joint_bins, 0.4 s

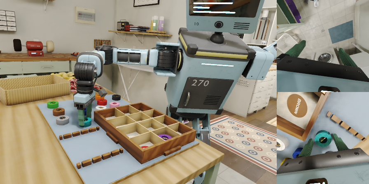R joints 116 100 -98 97 -91 83 -81, 329 -630 918, 0 0 -100, 98 -21 0, 66. L joints 9 135 32 100 -46 92 -150, 418 345 1223, 0 0 -100, 0 100 0, 110. Torso joints 433. Base. Camera 1077 -487 1278, -95 10 -29, 8 99 8

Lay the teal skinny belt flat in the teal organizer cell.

128 128 129 128 128 129 128 102 128 128 128 128 128 128 128 255 128 128 128 128
